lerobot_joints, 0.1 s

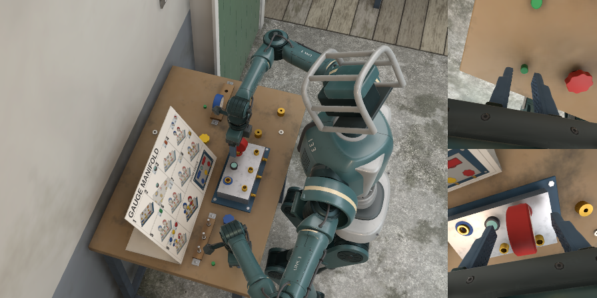R joints 83 28 -87 113 -96 92 -91, 377 -58 105, 0 1 -100, -6 -100 -1, 80. L joints 102 87 -125 136 -100 76 -115, 256 320 38, -11 -3 -99, 26 -97 0, 28. Torso joints 385. Base. Camera 80 984 1784, 17 -51 -85, -95 -30 -1
{"right_j1.pos": 82.6, "right_j2.pos": 27.8, "right_j3.pos": -87.1, "right_j4.pos": 113.0, "right_j5.pos": -96.0, "right_j6.pos": 91.7, "right_j7.pos": -91.4, "right_grip.pos": 73, "left_j1.pos": 101.6, "left_j2.pos": 86.7, "left_j3.pos": -124.9, "left_j4.pos": 135.7, "left_j5.pos": -100.4, "left_j6.pos": 76.3, "left_j7.pos": -115.5, "left_grip.pos": 26, "t1.pos": 384.8, "forward.pos": 0.0, "left.pos": 0.0, "turn_left.pos": 0.0}

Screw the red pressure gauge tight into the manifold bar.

{"right_j1.pos": 82.6, "right_j2.pos": 27.8, "right_j3.pos": -87.1, "right_j4.pos": 113.0, "right_j5.pos": -96.1, "right_j6.pos": 91.7, "right_j7.pos": -90.9, "right_grip.pos": 36, "left_j1.pos": 101.6, "left_j2.pos": 86.7, "left_j3.pos": -124.9, "left_j4.pos": 135.7, "left_j5.pos": -100.4, "left_j6.pos": 76.2, "left_j7.pos": -115.5, "left_grip.pos": 26, "t1.pos": 385.0, "forward.pos": -0.1, "left.pos": 0.1, "turn_left.pos": 0.0}
